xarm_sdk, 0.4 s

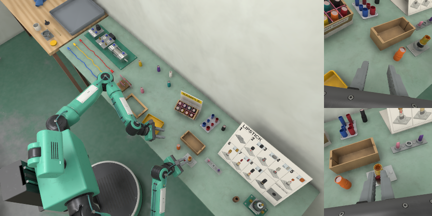R 630 -171 98, 78 12 -61, 14 -99 -2, 10. L 589 36 102, 72 -29 -63, -38 -93 0, 36. Base. Camera 443 -468 1490, 14 43 -89, 90 -43 -7
right.set_servo_cartesian([629.5, -170.7, 97.6, -178.3, -52.6, 6.9])
right.set_gripper_position(80)
left.set_servo_cartesian([589.1, 35.7, 102.3, -179.9, -50.7, -22.4])
left.set_gripper_position(281)
base.move(0.0, 0.0, 0.0)

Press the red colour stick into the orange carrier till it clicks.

right.set_servo_cartesian([633.0, -170.4, 97.5, -178.3, -52.6, 7.0])
right.set_gripper_position(65)
left.set_servo_cartesian([588.8, 35.0, 102.4, -179.9, -50.7, -22.4])
base.move(-0.1, 0.1, 0.0)
